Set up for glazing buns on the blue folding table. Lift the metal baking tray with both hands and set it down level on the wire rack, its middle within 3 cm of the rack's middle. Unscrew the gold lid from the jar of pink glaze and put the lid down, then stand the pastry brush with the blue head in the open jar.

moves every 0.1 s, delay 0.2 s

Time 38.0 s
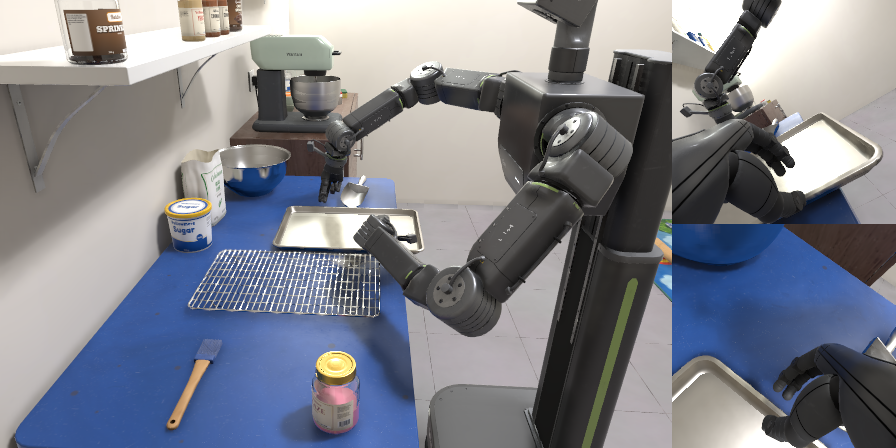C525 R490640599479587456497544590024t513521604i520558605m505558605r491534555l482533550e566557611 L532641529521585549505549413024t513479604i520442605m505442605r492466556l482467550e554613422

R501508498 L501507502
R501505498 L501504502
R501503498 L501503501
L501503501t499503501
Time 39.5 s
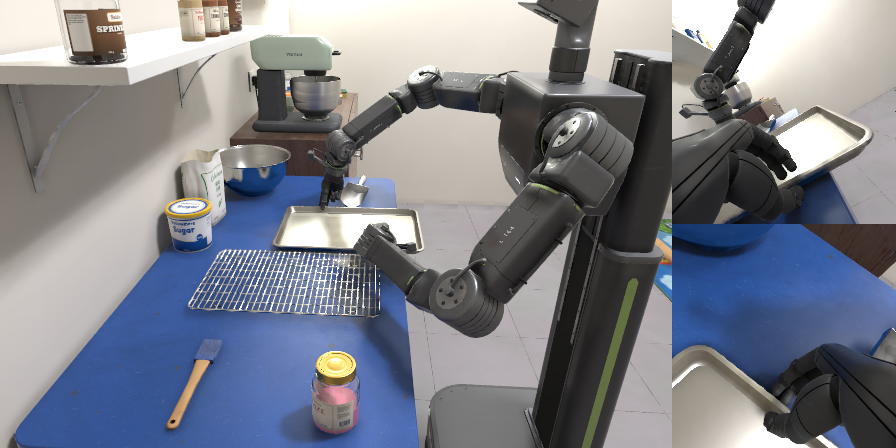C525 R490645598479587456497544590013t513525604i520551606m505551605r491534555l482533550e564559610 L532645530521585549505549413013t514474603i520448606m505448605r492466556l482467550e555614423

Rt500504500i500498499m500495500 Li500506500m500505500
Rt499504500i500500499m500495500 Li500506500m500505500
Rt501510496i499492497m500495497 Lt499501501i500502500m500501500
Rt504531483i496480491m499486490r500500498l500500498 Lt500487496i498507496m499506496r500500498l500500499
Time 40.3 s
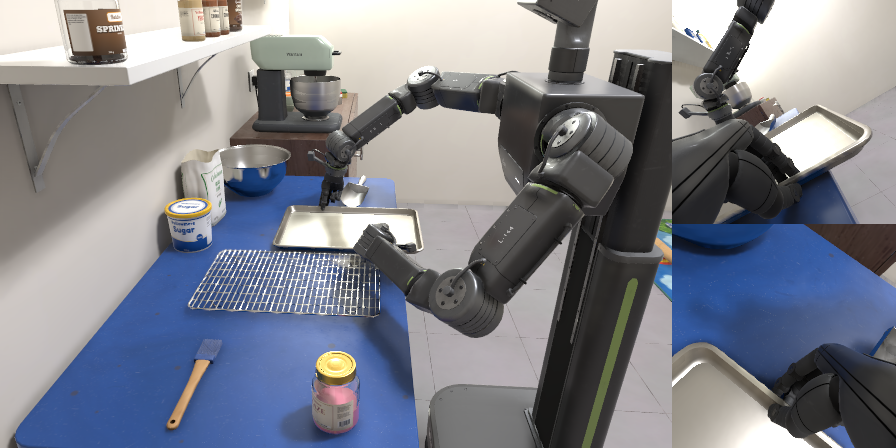C525 R490645598479587456497544590000t513533603i520546605m504542603r492534554l482533548e564559610 L532646531521585549505549413000t512470602i519459604m504457603r492466554l482467549e555615424

R501494500m498477483r500500498l500500498 L502496498t510457464i493524484m498522485r500500498
R500492500r500500498l500500498 L501494498r500500498l500500498
R500488500 L501490498t510457463r500500498l500500498
R500484499r500500498l500501498 L501486499
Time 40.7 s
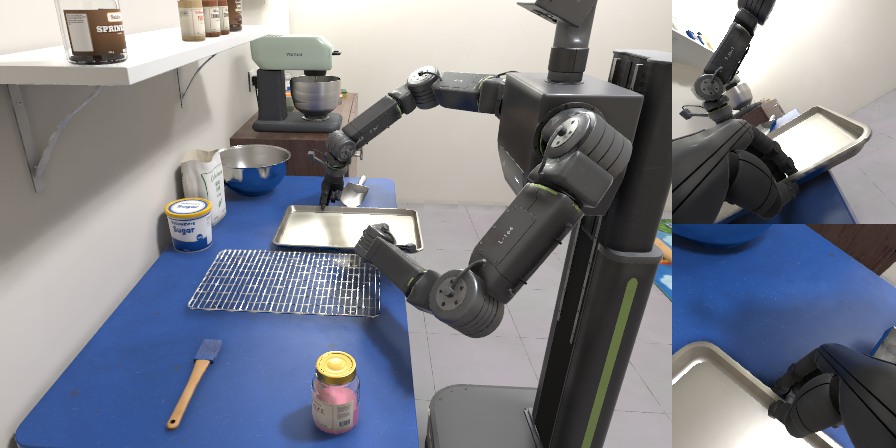C525 R490645598479587456497544590000t514533603i520545605m505542603r492534552l482533547e565559610 L532645531521584550505550414000t512469602i519459604m505458602r492466552l483467547e555615423

R501481498 L502482499t511457463i493525482r500500498l500499498
R501479498 L501480499
R501479498m498477482r500501498l500501499 L501480500
R501480498 L501482500m498522486r500499498l500499499
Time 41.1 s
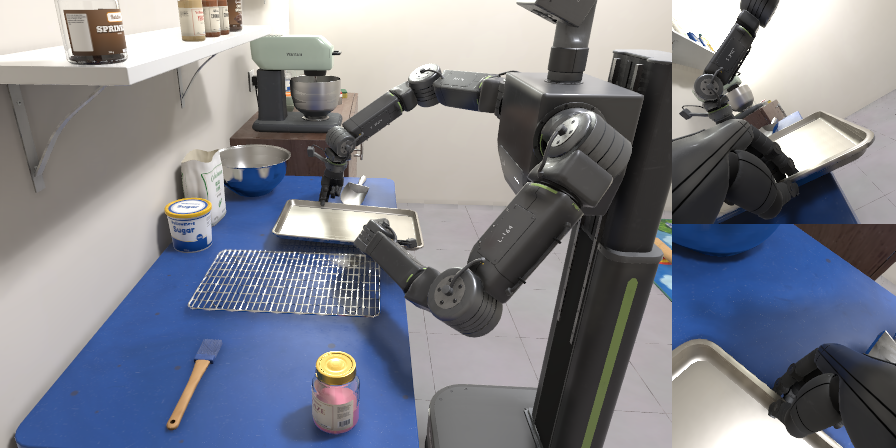C525 R490640598479587456497544590000t514534602i520546605m505542604r492534549l482534544e566556612 L532641531521584550504550414000t512469602i519460604m505458602r492467550l482467544e554613422

R501483498 L501486500
R501488498 L501490499
R501493498 L500494499
hold
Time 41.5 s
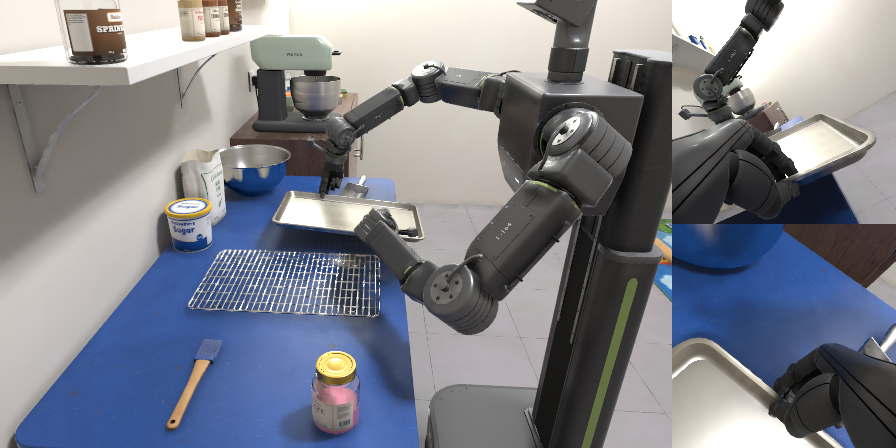C525 R490635598478587456497544590000t514534602i520546605m505543604r492534548l482535543e567555612 L532635531521584550504550414000t512469602i519460604m505458602r492466548l482466543e552612422

Rt508543462i492470480r500501499l500500499 Lt511456462r500499499l500499500
hold
hold
R501498498501500499500 L500499499499500498500
R500498497502500498500 L499499498500500497500m498521487r499499500
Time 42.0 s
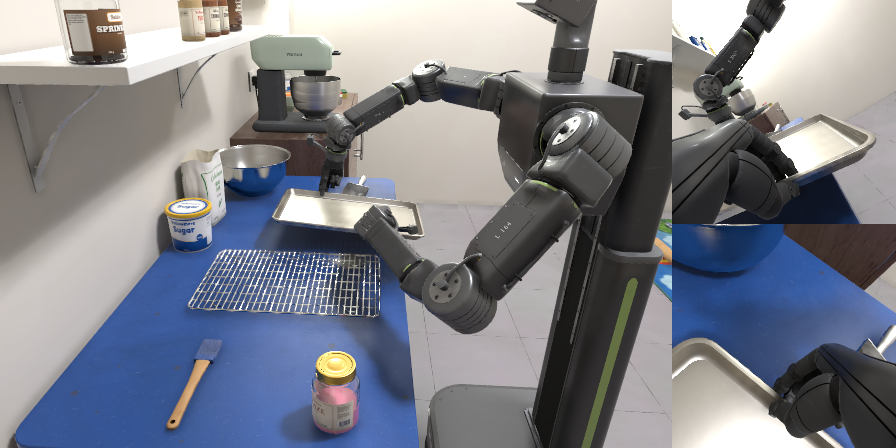C525 R490634597479587456497544590000t514534602i520546605m505543604r492535547l482535543e568554612 L532634531521584550504550414000t512469602i519460604m505458602r492465547l482465543e552611421

R498498494503500496500 L497499494501501495500
R496498489504500494500 L494499489502501493500
R492498481504500494500 L490499481502501493500
R487497472504500494500e471496478 L486499473502500493500
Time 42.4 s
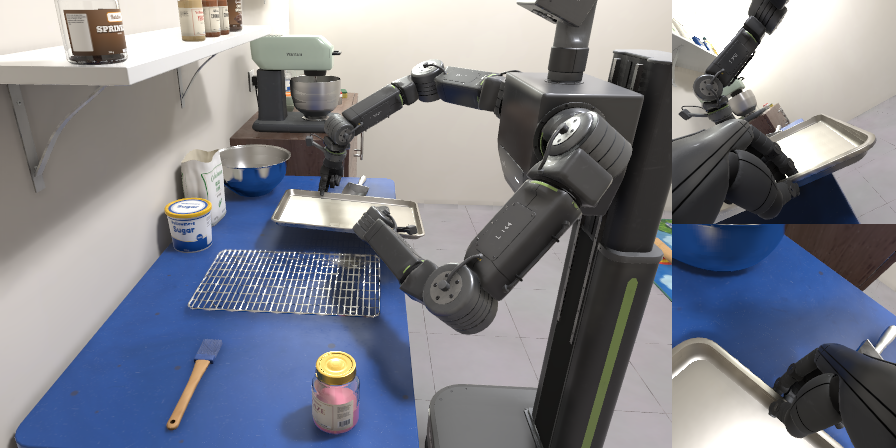C525 R489634597481589458498543590000t514534602i520546605m505543604r492535547l481535542e565554611 L531634530524582551506552415000t512469602i519460604m505458602r491464547l482465543e553612421

R483497462e467497474 L482499464
R480497455502500498500 L479499456500500497500t512456461m498520488
R477498450501500499500 L477499451
R476498448 L476500449
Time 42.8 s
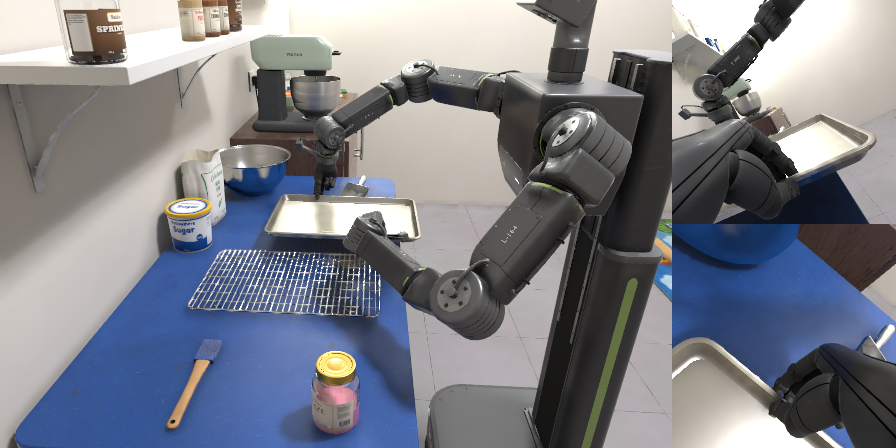C525 R485634587487591461501539592000t514534602i520546605m505543604r492535547l481535542e555553603 L526634520529579554509554416000t512469602i519460604m505458602r491464547l482465543e555611415

R476498447 L475499448
R476498447 L475499447
R476498447t508542463r500501500 L475499447
R476498446 L475500447
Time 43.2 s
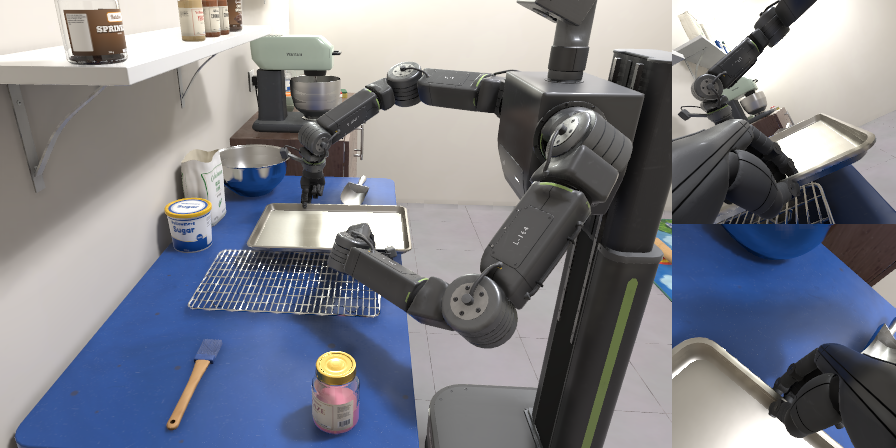C525 R476634569488592461502539592000t514534602i520546605m505543604r492535547l481535542e544555590 L518634503530578555509554417000t513469602i519460604m505458602r491464547l482465543e557607406

R476498447 L475499448
R476499447 L475499448
R476498448 L475500449
R478500450 L476501451e489485492
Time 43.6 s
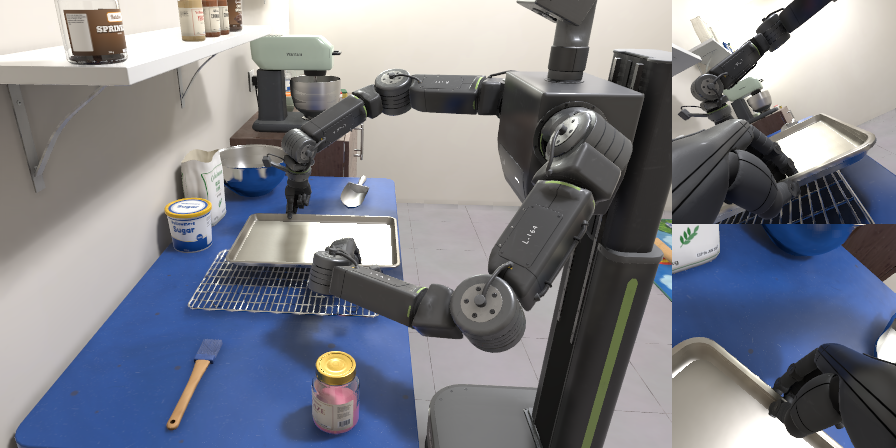C525 R467634551488592461502539592000t514534602i520546605m505543604r492536547l481535542e536558574 L509634484530578555509554417000t513469602i519460604m505458602r491464547l482465543e557604401

R480502455 L479504456e486482493
R483506461 L482506462t511456460m498519489e485481495
R487509470 L486509470e486484500
R491511478 L490511479e487488503
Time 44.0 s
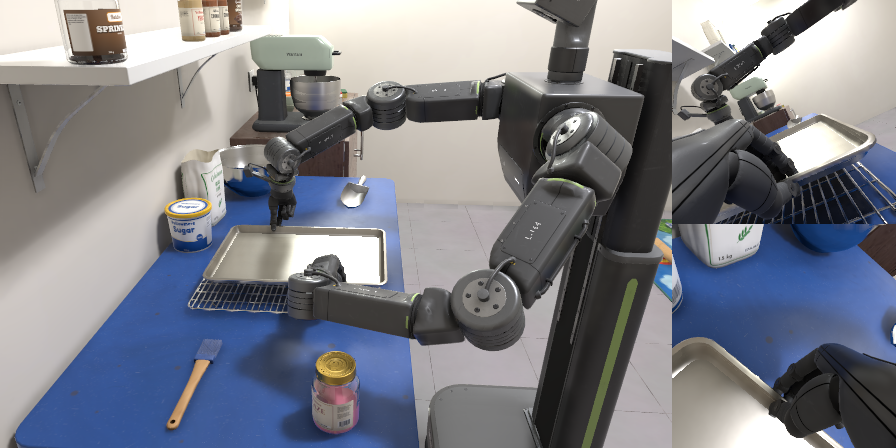C525 R459635534488592462502539592000t514534602i520546605m505543604r492536547l481535542e532564554 L501635468530578555509555417000t513469602i519460604m505458602r491464547l482465543e555598398

R496511487 L494511487e489492505
R500509493e508522454 L497510493e491495506
R503506497e505513476 L499507497e493496505
R505503500e501504498 Le494497504
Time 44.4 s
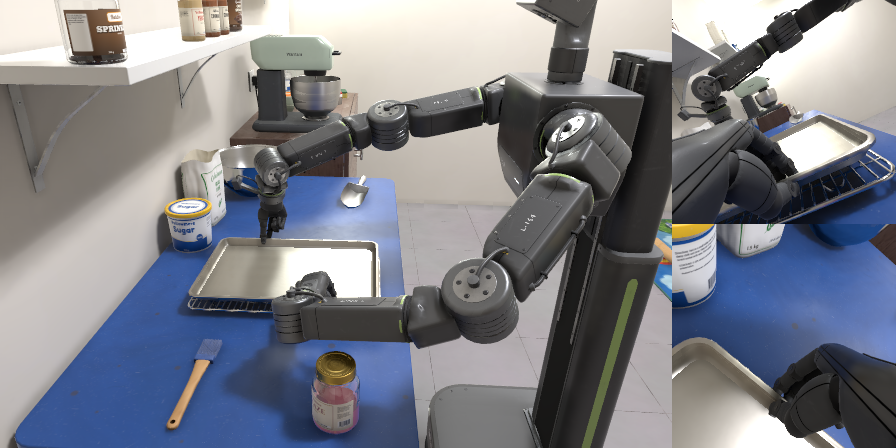C525 R455639527488591461502539592000t514534602i520546605m505543604r492536547l481535542e533572537 L498639460530578555509555417000t513469602i519460604m505458602r491464547l482465543e552595398

Rt507542464i492469479m498476481e499499509 L501501501i493525482m498519491
hold
R504498501
Lt512455459m498518490
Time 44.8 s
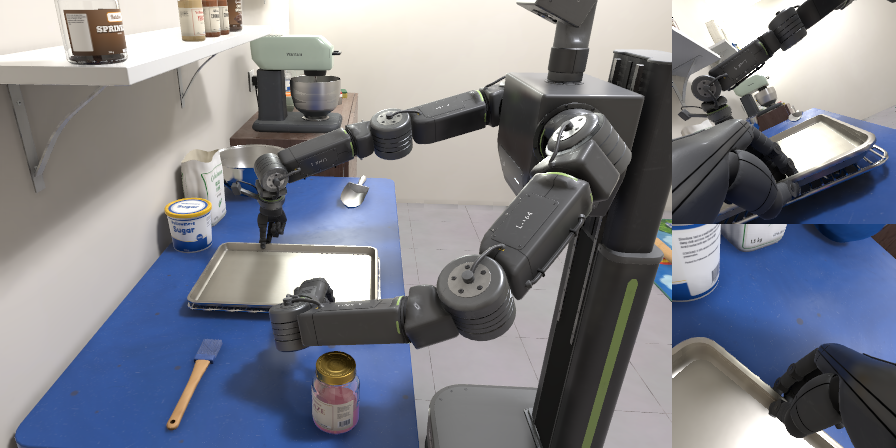C525 R455641526488591461502539592000t514534602i520546605m505543604r492536547l481535542e533573537 L497641460530578555509555417000t513469602i519460604m505458602r491464547l482465543e551595398

hold
Rt504535476i494475486m498481487 Lt509461472i495519487m499514493
R503498501t501514494i498491496m500493496 L501499501t503485494i498507497m499505499
Rt500499500i500501500m500501500 Lt500501500i500499500m500500501
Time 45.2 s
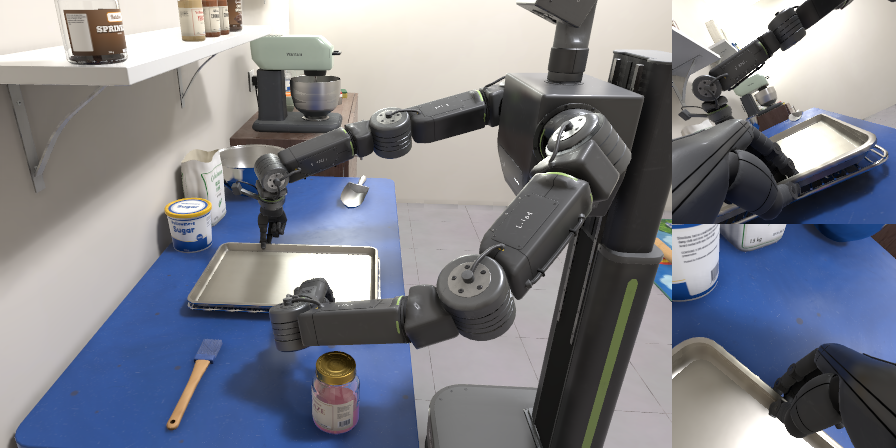C525 R455641526488592461502539592000t513534602i520546605m505543604r492536547l481535542e533572538 L497641459530578555509555417000t513469602i519461604m505459602r491464547l482465543e551595398

Rt500499500e502504488 Lt500501500i500498500m500499500
R503498502t500498500i500501500m499501500 L501499501t501501500i501498500m501498500
Rt500498499i500501499m499501499 Lt501500499i500497500m501497499
Rt500495500i499504499m500506499r500500501l500500501 Lt501503499i501492500m501492500r500501501l500501501
